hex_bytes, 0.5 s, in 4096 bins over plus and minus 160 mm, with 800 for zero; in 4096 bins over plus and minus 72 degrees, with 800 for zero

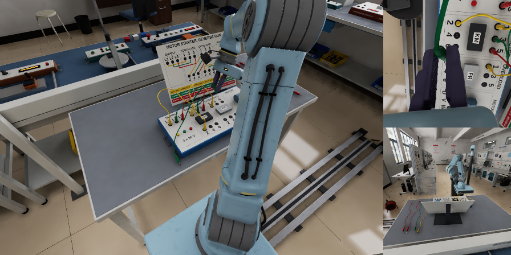R 86 402 548, -31 89 -33, -73 -1 68, 10. Base. Head -32 49. Camera 1481, 0 76 65, 100 0 0

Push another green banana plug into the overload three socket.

39789E5FA62C95BACAFFF800800800800800
